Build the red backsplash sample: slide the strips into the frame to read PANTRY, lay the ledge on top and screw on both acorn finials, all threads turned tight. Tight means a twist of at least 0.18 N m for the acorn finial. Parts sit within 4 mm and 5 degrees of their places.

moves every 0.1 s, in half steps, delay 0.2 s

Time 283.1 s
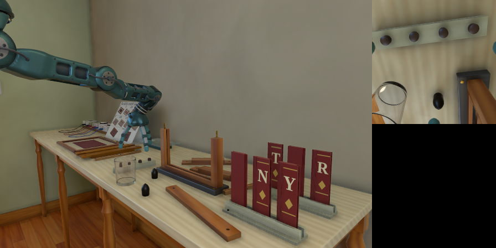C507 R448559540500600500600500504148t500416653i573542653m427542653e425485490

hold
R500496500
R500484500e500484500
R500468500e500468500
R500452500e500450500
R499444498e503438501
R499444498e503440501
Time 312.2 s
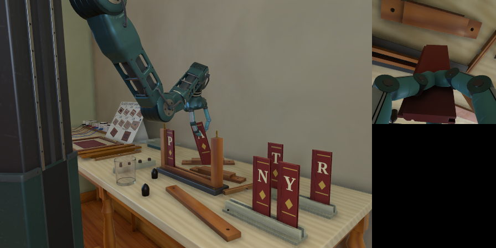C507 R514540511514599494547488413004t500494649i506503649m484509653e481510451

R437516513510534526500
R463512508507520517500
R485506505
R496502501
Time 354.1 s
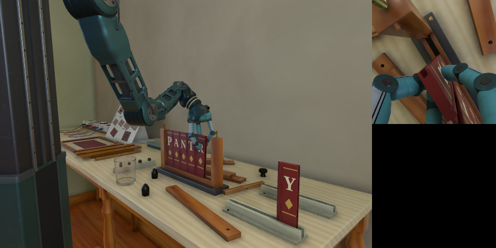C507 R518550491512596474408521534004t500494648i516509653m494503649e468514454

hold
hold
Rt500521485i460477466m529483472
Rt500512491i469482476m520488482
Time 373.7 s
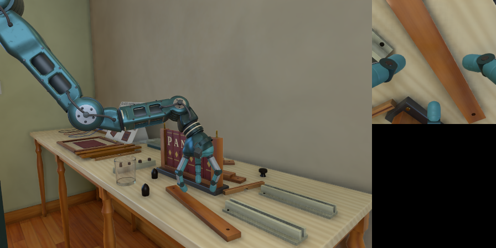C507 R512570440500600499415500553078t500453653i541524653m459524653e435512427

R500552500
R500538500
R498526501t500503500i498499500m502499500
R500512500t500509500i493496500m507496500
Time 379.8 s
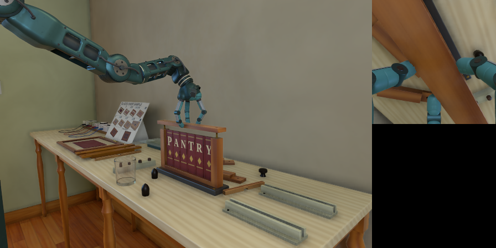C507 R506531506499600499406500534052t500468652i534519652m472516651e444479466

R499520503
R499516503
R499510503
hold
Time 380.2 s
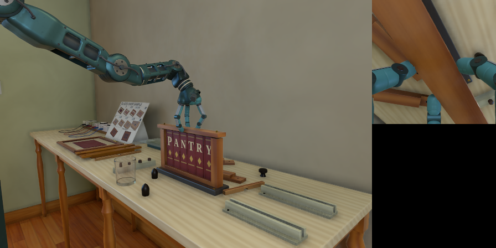C507 R506535506499600498406500534052t500468652i534519652m472516651e444478466

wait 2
Rt500503499i493496498m504498499
Rt500499500i499500500m500500501
Ri501500500m499501500
Rt500498500i501500500m498501500
Rt500498500i501501500m498501500
Rt500497500i502501500m497502500
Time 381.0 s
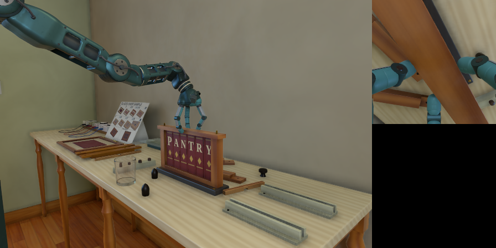C507 R506536506499600498406500534054t500467652i535520653m472516652e444478466

Rt500491500i506504499m491505500
Ri505503500m491505501
Rt500494501i502501500
Ri498499500
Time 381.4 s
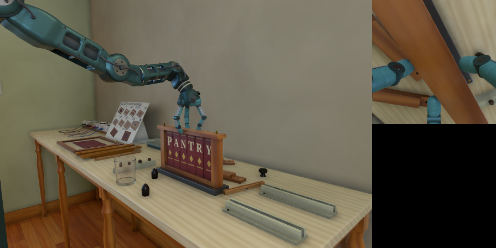C507 R506536507499600498406500534066t500460652i539523652m466520652e444478467

R501494497
R501482497t500499500
R491464499499502503500t500506500i496498500m505497500
R475444500494502506500t500512500i492495500m510494500
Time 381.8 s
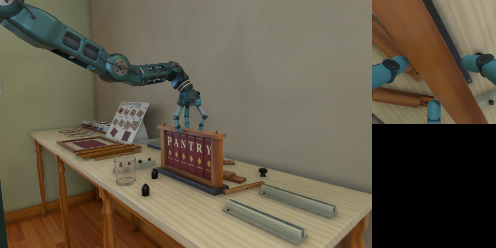C507 R506536506499600498406500534072t500456653i539523652m462522652e444478467

R444448496488502514500t500512500i490494500m510494500
R407474491479502521500t500506500i491495500m504497500
R388514491481500521500t500503500i496498500m504498500
R389552495489498512500t500503499m503499499
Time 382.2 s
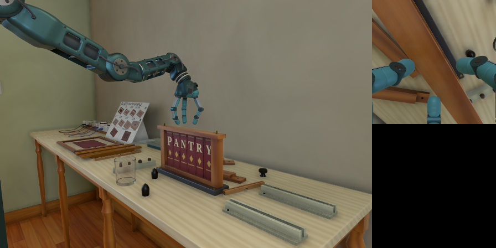C507 R501526506494600494407497536054t500466653i532519652m469518653e443478468

R403584499501498504500t500506498i495497498m507496498
R421604504513498494500t500499500i499499500m501499500
R440612510521494493500t500498501
R453618519524490497500t500497501
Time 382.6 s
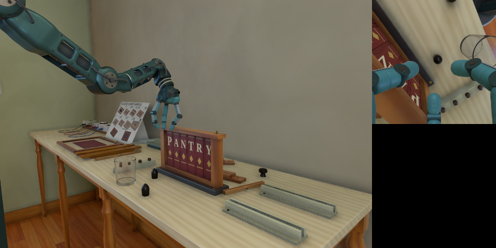C507 R479535505486598487407492535044t500471652i527516652m474515652e432490467

R468610525523486505500
R484598528516482512500
R498574526509482514500
R502546518505486511500
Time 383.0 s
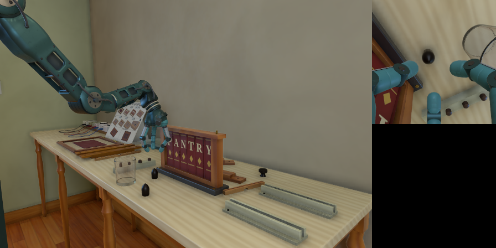C507 R468558509488599501405489528045t500469653i527516652m474515652e422504459

R501522510504492507500
R499508503
R499500498500500500500
hold
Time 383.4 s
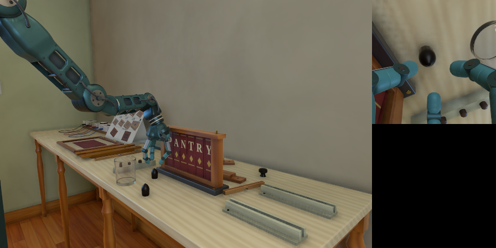C507 R468569513480598504404480517045t500469653i527516652m474515652e424502460

hold
hold
hold
R503500501
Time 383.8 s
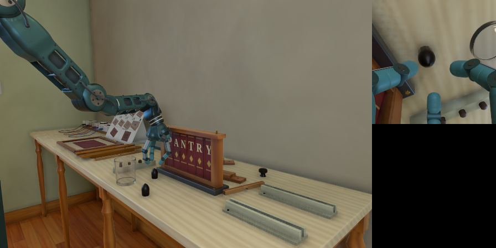C507 R468569513480598504404480517045t500469653i527516652m474515652e425502460

hold
hold
hold
R502510499499500498500
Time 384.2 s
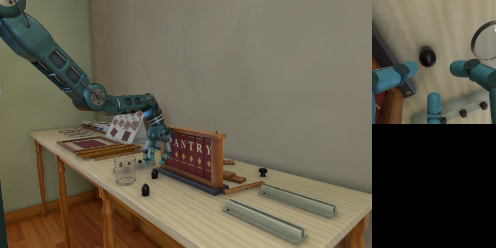C507 R468570513480598504404480517045t500469653i527516652m474515652e425502461

R501522497
R499538496499500498500
R499548498
R500552500
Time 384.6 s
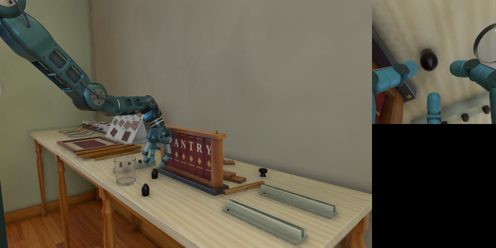C507 R468572513481598503404480517045t500469653i527516652m474515652e425501461

R500544500
R500530500
R500518500t500503500i498499500m502499500
Rt500509500i493496500m507496500
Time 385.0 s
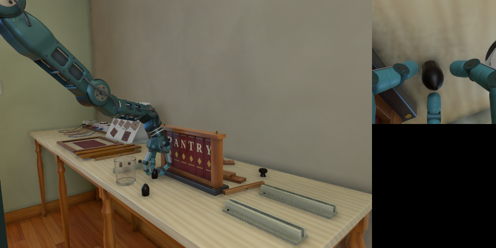C507 R468582513481598503403481518045t500469653i527516652m474515652e427498463

R499502498t500512500i490494500m510494500
Rt500512500i490494500m510494500
Rt500501500i497498500m502499500
R500500500t500504498i495497497m506497497
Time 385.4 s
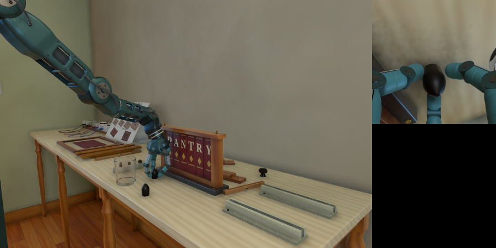C507 R468584513481598503403481518028t500479653i520511653m481511653e427496465

Rt500509495i489493493m512493493
Rt500513493i485491491m516491491
Rt500512494
R500492500i486492493
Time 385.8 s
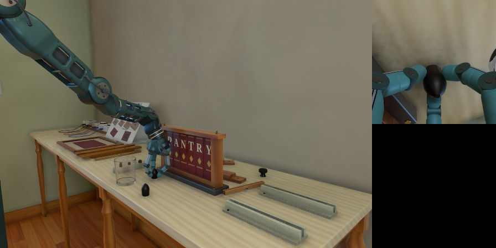C507 R468584513481598503403481518022t500481652i517510651m483510652e427496465

R500484500t500511495
R499468498499500498500
R501450496499502498500
R499432490502502493500
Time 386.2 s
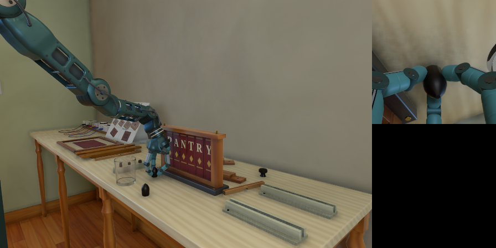C507 R468582513481598503403481518022t500482651i517510651m483510651e427498464

R495416485503500489500
R487396485500486487500
R484378490496470489500
R489372504491450497500
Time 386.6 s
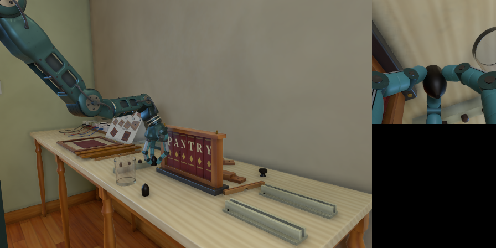C507 R468567511487599504402487517022t500482651i517510651m483510651e422506457

R495372518485434505500
R512378538482424510500
R527392554483422514500
R542410568488430514500
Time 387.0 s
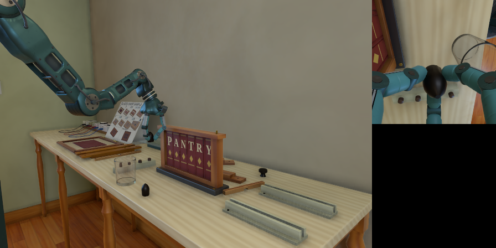C507 R466541512489599493403488481022t500482651i517510651m483510651e421505459

R550426579495442512500
R546452580505466509500
R538478574514486504500
R522502552515500502500
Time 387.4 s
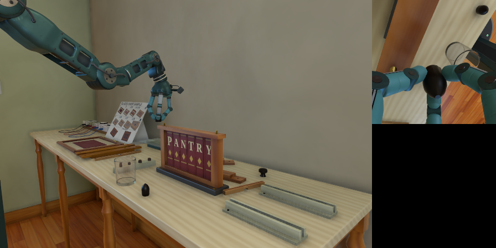C507 R474524526486597480423477441022t500482651i517510651m483510651e431484473

R509518529510504499500
R502518512
hold
hold
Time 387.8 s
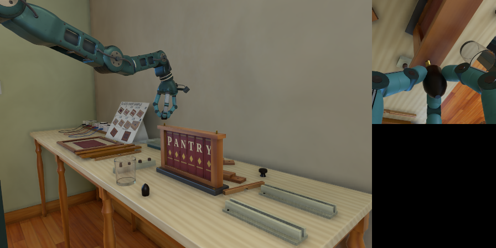C507 R478524535485598487424480438022t500482651i517510651m483510651e436470478

hold
hold
hold
R499500498
hold
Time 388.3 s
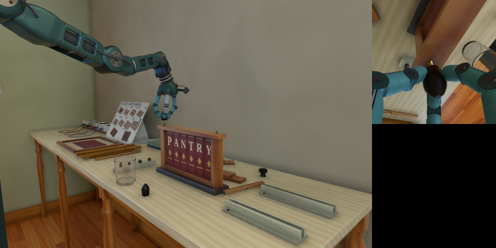C507 R478525536486598488423481439022t500482651i517510651m483510651e436470478

hold
hold
R499506498501500502500
R499514498
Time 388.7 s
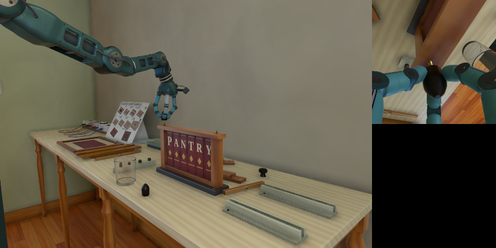C507 R478525535486598488423481439022t500482651i517510651m483510651e436470478

R499520498501500502500
R500518500
R500512500
Ri487492493m514491492
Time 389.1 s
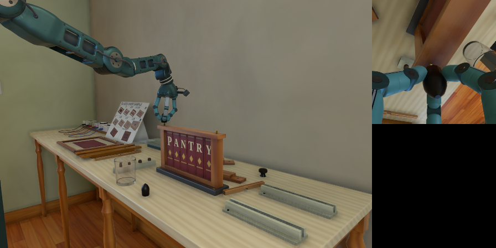C507 R478528535484598488424480438021t500482651i517510651m483510651e436471477

Ri487492493m514491492
Ri487492493m514491492
Ri487492493m514491492
Ri487492493m514490492
R499500498502514499500t500512495i486491493m515490492
R499502498503540501500i486491493m515490492
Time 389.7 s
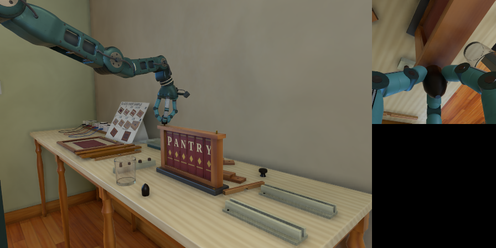C507 R478529535484598488424480438022t500482651i517510651m483510651e436471477

R499504496503572503500i486491492m515490491
R499502496503600503500t500513494i486491492m515490491
R496500495505618503500i486491492m515490491
R496500495508626504500m515490491
